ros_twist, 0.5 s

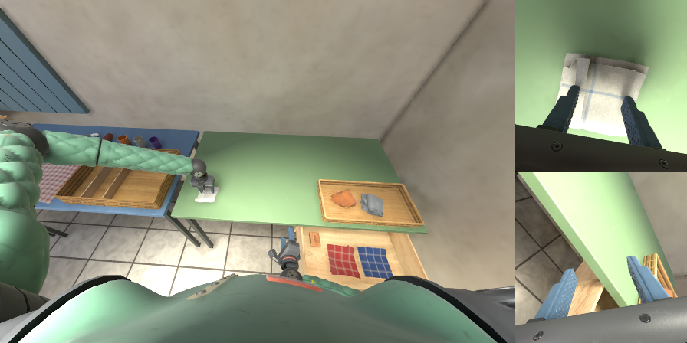R 384 -134 859, 91 -8 -41, 36 -34 87, 64. L 638 285 833, 0 0 -100, -4 -100 0, 54. Base. Head 0 52. Camera 135 1 1666, 61 0 -79, 0 -100 0

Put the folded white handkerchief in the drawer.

right_twist: {linear: {x: 0.008, y: 0.056, z: -0.052}, angular: {x: -0.41, y: -0.34, z: 0.14}}
right_gripper: {position: 0.067}
left_twist: {linear: {x: 0.000, y: 0.000, z: -0.017}, angular: {x: 0.00, y: 0.00, z: 0.00}}
left_gripper: {position: 0.054}
cmd_vel: {linear: {x: 0.000, y: 0.000}, angular: {z: 0.000}}
head: {pan: 0.00, tilt: 0.00}
